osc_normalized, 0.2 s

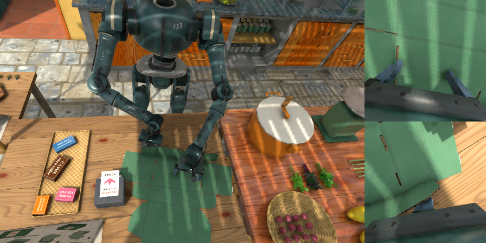R 480 -41 22, 18 -17 -97, -19 -97 14, 0. L 607 167 16, 13 -2 -99, -16 -99 0, 110. Base. Camera 991 22 1023, -57 10 -81, 0 99 12

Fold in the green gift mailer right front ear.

[0.000, 0.000, 0.000, 0.000, 0.000, 0.000, 1.00, -0.225, -0.026, 0.015, 0.015, 0.083, 0.029, -1.00, 0.000, 0.000, 0.000]
